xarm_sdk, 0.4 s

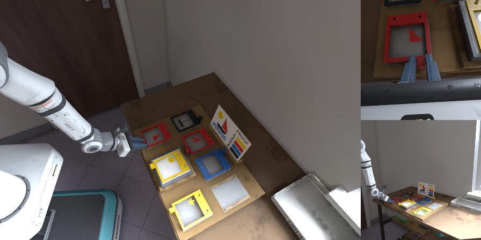R 513 215 806, 68 30 -67, 40 -92 0, 17. Base. Camera 657 -212 1548, 3 59 -81, 100 -5 0
arm.set_servo_cartesian([513.3, 215.1, 806.1, -179.8, -47.6, 23.5])
arm.set_gripper_position(130)
base.move(0.0, 0.0, 0.0)

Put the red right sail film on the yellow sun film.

arm.set_servo_cartesian([513.3, 215.1, 810.0, -179.8, -47.6, 23.5])
arm.set_gripper_position(0)
base.move(-0.2, 0.0, 0.0)
